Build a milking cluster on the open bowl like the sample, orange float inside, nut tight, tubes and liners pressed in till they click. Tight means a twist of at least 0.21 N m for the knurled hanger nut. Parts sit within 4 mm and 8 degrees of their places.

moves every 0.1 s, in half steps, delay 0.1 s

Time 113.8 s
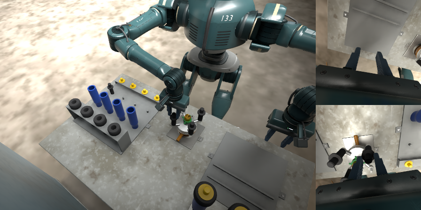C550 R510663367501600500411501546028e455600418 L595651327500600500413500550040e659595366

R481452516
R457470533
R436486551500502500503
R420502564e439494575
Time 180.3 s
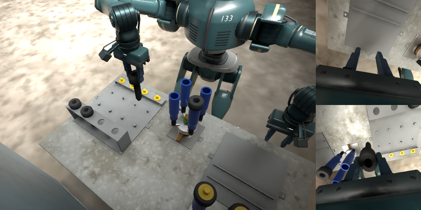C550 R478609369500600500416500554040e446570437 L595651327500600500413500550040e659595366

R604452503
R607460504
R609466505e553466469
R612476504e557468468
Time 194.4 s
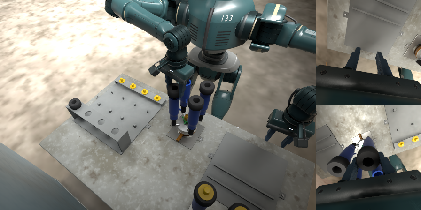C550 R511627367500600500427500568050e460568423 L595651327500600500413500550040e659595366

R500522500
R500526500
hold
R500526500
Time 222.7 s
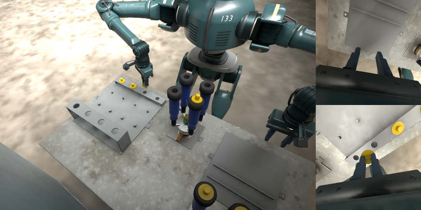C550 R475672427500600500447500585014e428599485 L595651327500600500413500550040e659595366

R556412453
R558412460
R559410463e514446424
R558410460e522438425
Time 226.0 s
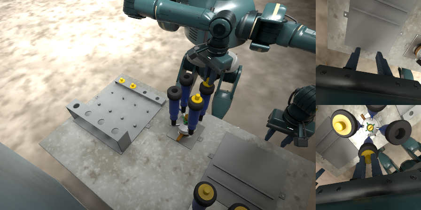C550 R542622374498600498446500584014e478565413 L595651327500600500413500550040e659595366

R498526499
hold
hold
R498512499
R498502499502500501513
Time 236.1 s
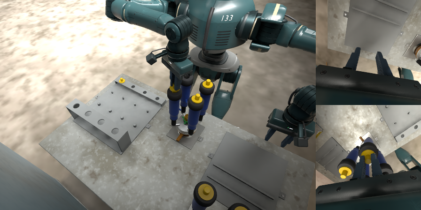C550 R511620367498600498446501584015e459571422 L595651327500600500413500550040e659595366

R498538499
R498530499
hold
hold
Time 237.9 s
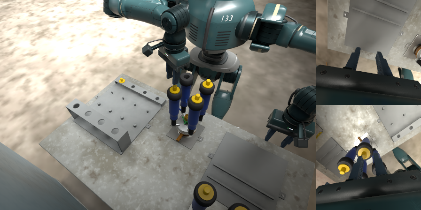C550 R507614371498600498446500584027e456569426 L595651327500600500413500550040e659595366

R438552573e434526571
R440556573e439528575
R440556573503500499500
R440556573
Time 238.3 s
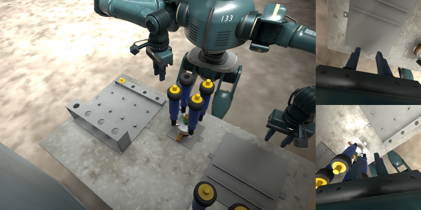C550 R494624385498600498447501585030e442574440 L595651327500600500413500550040e659595366

R437558575
R440556573500500500503
R440554573
R440556573503500499500
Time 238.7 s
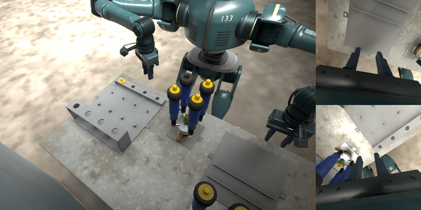C550 R482635401499600498447501585033e432583458 L595651327500600500413500550040e659595366

R440556573
R440556573
R440554573
R439556575500500500503
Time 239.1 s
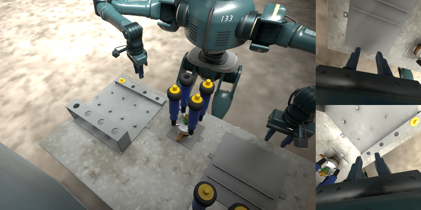C550 R469647416499600499447501584033e429592480 L595651327500600500413500550040e659595366

R439556575
R440556573502500501500
R440556573
R440556573
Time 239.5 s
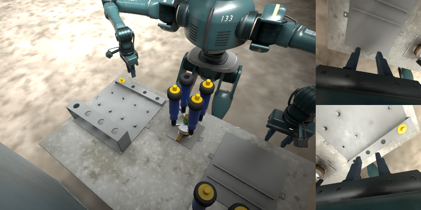C550 R456659431500600499446501584036e433599503 L595651327500600500413500550040e659595366

R440554573501502498500
R441554572e546514571
R441556570502500501503e543512561
R449556562e534508545
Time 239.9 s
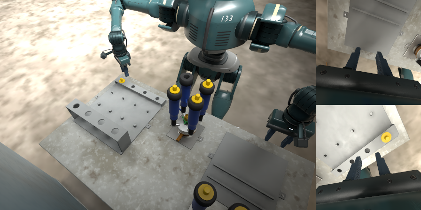C550 R443670446500600499447501585036e441602520 L595651327500600500413500550040e659596366

R459554551e524502528
R471554536
R483546521500500500500
R492528510
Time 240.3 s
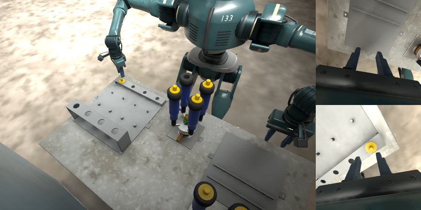C550 R434682456500600500447500585039e447603527 L595651327500600500413500550040e659595366

hold
hold
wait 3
R499500497
hold
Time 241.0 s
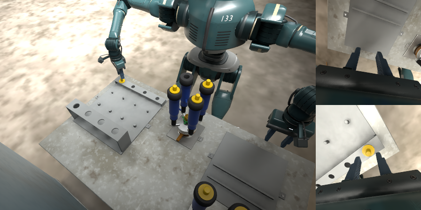C550 R433686458500600500447500585039e446603527 L595651327500600500413500550040e659595366

hold
hold
R500518500500500500495
R498536499500500500485
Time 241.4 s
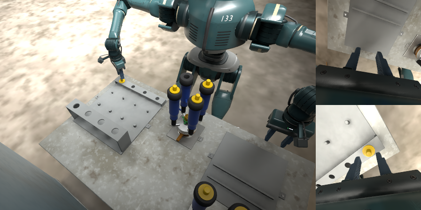C550 R433686457500600500447500585039e446603526 L595651327500600500413500550040e659595366

R497544501
R499540502
R502524501
hold
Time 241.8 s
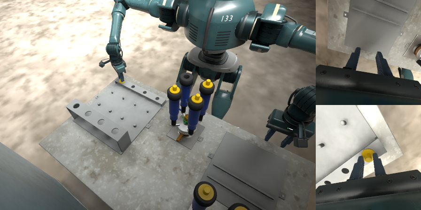C550 R433693457500600500447500585024e443602523 L595651327500600500413500550040e659595366

R500500500
R500500500500500500485
hold
hold
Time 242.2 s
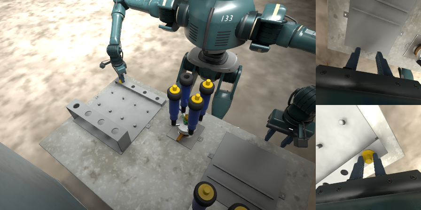C550 R433695457500600500447500585022e443602522 L595651327500600500413500550040e659595366

hold
hold
R500500500500500500494
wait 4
R500472500
R501444496
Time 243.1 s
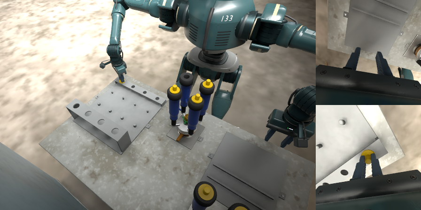C550 R433695457500600500447500585015e443602522 L595651327500600500413500550040e659595366

R516422487e519508522
R531418473
R551420457
R563428447
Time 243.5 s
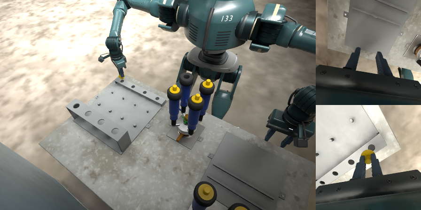C550 R436680455500600500447500585015e446603526 L595651327500600500413500550040e659595366

R572432440
R575436439
R575438439
R574436436
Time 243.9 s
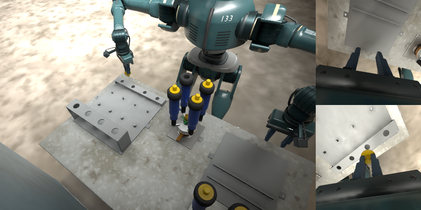C550 R450666443500600500447500585015e440602517 L595651327500600500413500550040e659595366

R572436435
R572436433e462464391
R574436436e470456386
R577436439e482448384
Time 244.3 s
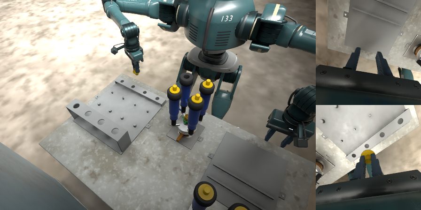C550 R466652430500600500447500585015e431597497 L595651327500600500413500550040e659595366

R578436440498500499500
R577434439
R575434439
R575436439
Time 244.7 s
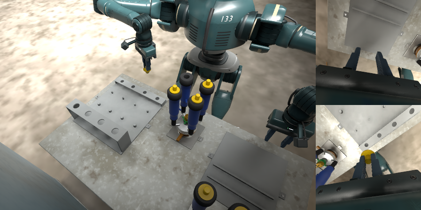C550 R482639418500600500447500585015e429586472 L595651327500600500413500550040e659596366

R575436437e536442400
R575436437e547442404
R575436439e554446414
R575436439e560450420
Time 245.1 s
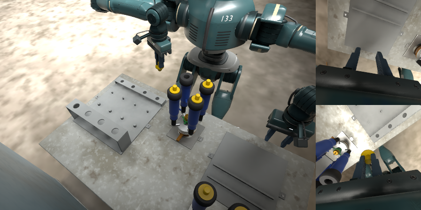C550 R498625406500600500447500585015e437574451 L595651327500600500413500550040e659595366

R575438437
R577444437
R571462443
R556484453
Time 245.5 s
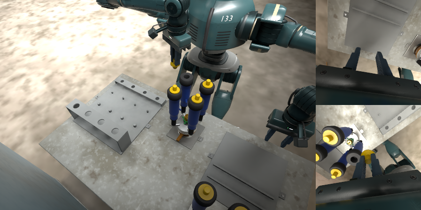C550 R514613393500600500447500585015e451564434 L595651327500600500413500550040e659595366

R538512467
R520530482
R507526494
hold
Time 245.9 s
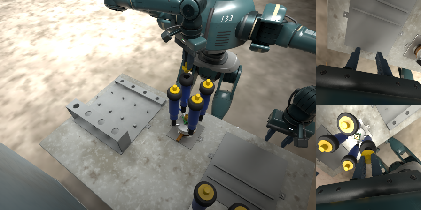C550 R523613386500600500447500585015e459564426 L595651327500600500413500550040e659595366

R500500500
hold
R500502500
R499512502499500502500
R501522503497500503500e500498500
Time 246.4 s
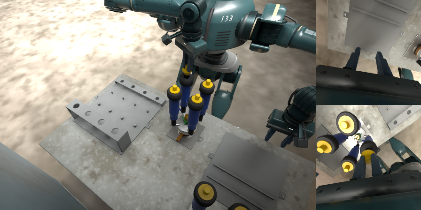C550 R523615386500600500447500585015e459565426 L595651327500600500413500550040e659595366

R501524503
R500520500
R498520499
R500520500
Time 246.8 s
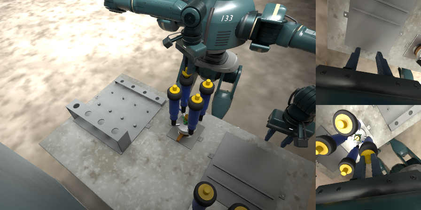C550 R523619386499600499446501584015e459565425 L595651327500600500413500550040e659595366

R500522500
R500530500
R500538500
R498540499
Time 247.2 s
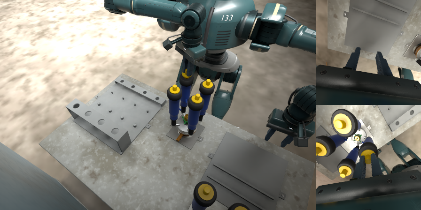C550 R523621386499600498447501585015e458566425 L595651327500600500413500550040e659595366

R498534499
hold
hold
R498512499
R498502499502500501512
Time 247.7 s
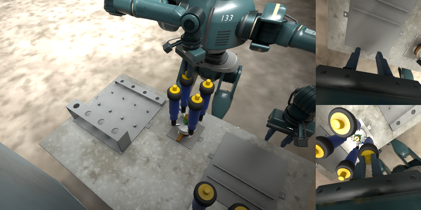C550 R523623386499600498447501585015e458567425 L595651327500600500413500550040e659595366

R498498499
R500498500
hold
hold
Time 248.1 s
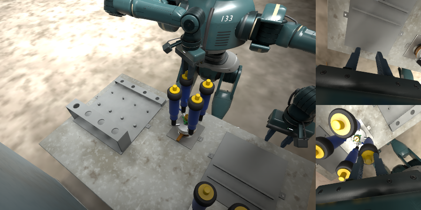C550 R523623386499600499447501585027e458567424 L595651327500600500413500550040e659595366

hold
R500478500
R499456502500500500504
R493446506
